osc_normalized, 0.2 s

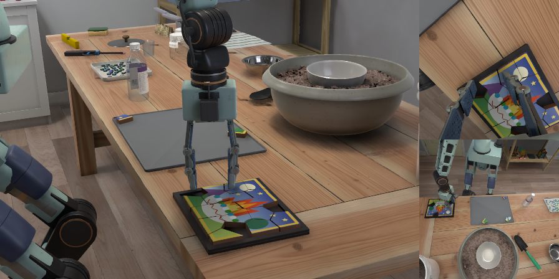R 463 -176 39, 0 -1 -100, 99 -12 0, 58. Base. Camera 359 -1178 510, 9 93 -37, 99 -11 -3

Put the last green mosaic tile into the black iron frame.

[0.000, 0.000, 0.038, 0.000, 0.000, 0.000, 0.16, 0.000, 0.000, 0.000]
